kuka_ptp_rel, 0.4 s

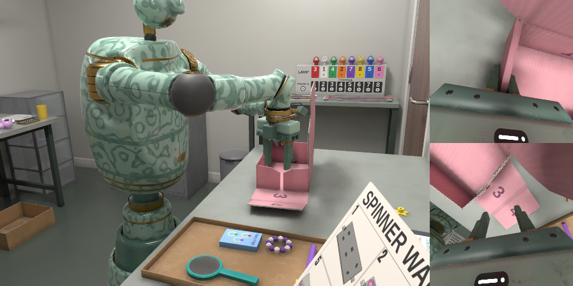R joints 96 29 -93 97 121 -104 39, 488 -113 112, 0 1 -100, 88 -48 0, 55. L joints 48 42 -57 116 68 -107 94, 496 200 24, 44 2 -90, 4 -100 0, 13. Torso joints 320. Base. Camera 634 -1063 451, -31 91 -28, 95 31 -4

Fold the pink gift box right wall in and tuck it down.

R: PTP_REL {A1 0.08, A2 7.45, A3 -2.19, A4 2.08, A5 -0.77, A6 5.68, A7 16.64}
L: PTP_REL {A1 0.01, A2 -0.05, A3 -0.03, A4 0.03, A5 0.01, A6 -0.09, A7 0.09}
L: GRIP(12.7)
